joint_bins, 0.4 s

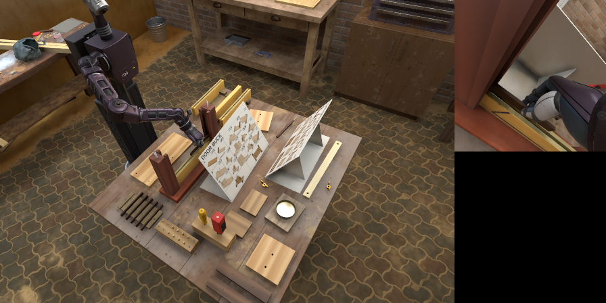R joints 77 26 -101 77 46 -53 72, 617 -79 127, -1 1 -100, 100 -1 -1, 3, tips 13 31 105, 20 46 107, 5 46 105, -8 34 50, -17 32 47. Torso joints 742. Base. Camera 1355 -767 1232, -40 50 -77, 83 55 -8

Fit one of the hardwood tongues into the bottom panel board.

128 125 126 126 127 129 131 0 128 128 128 128 128 128 128 128 128 128 128 128 128 128 128 127 128 128 128
